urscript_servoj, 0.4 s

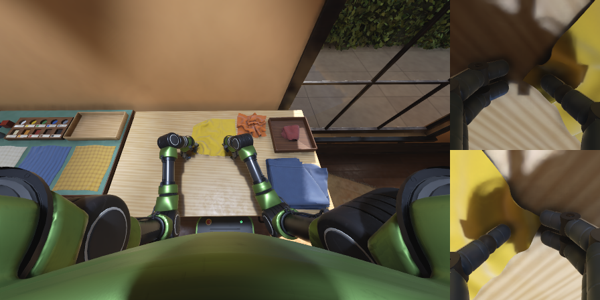R joints -21 2 100 16 -64 156, 503 -31 816, 1 1 -100, -73 -68 -1, 29, tips 0 -23 144, 12 23 146, -12 23 145. L joints 5 -2 104 32 -76 128, 501 202 816, 1 -1 -100, 69 -72 2, 31, tips 0 24 145, 12 -24 146, -12 -24 146. Torso joints 638. Base. Head 0 62. Camera 95 0 1625, 47 0 -88, 0 -100 0
servoj([-0.3637, 0.0329, 1.7403, 0.2732, -1.1117, 2.7204]) # right
rq_move(196) # right
set_thumb([0.000, -0.023, 0.144]) # right
set_index([0.012, 0.023, 0.146]) # right
set_middle([-0.012, 0.023, 0.145]) # right
servoj([0.0939, -0.0274, 1.8081, 0.5571, -1.3256, 2.2282]) # left
rq_move(192) # left
set_thumb([0.000, 0.024, 0.145]) # left
set_index([0.012, -0.024, 0.146]) # left
set_middle([-0.012, -0.024, 0.146]) # left
set_torso([0.638])
set_base([0.000, 0.000, 0.0000])
set_head([-0.0017, 1.0821])

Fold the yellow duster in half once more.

servoj([-0.3638, 0.0301, 1.7384, 0.2747, -1.1055, 2.7187]) # right
rq_move(201) # right
set_thumb([0.000, -0.024, 0.145]) # right
set_index([0.012, 0.023, 0.147]) # right
set_middle([-0.012, 0.023, 0.146]) # right
servoj([0.0945, -0.0306, 1.8040, 0.5608, -1.3192, 2.2241]) # left
rq_move(201) # left
set_index([0.012, -0.023, 0.147]) # left
set_middle([-0.012, -0.023, 0.147]) # left
set_base([0.000, 0.000, -0.0002])
